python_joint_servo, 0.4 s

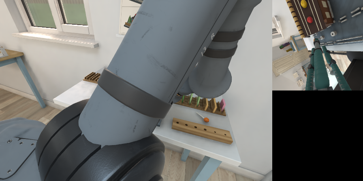R joints 75 -48 32 136 66 64 -132, 450 -59 942, 38 72 -58, 34 -70 -63, 36. Torso joints 733. Base. Camera 48 -207 1248, 77 29 -56, 36 -93 1
arm.servo_j([1.302, -0.832, 0.560, 2.380, 1.145, 1.122, -2.308])
arm.gripper.move(0.036)
torso.move(0.733)
base.move(0.000, 0.000, 0.000)

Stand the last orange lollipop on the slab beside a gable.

arm.servo_j([1.286, -0.638, 0.493, 2.174, 0.777, 1.091, -1.779])
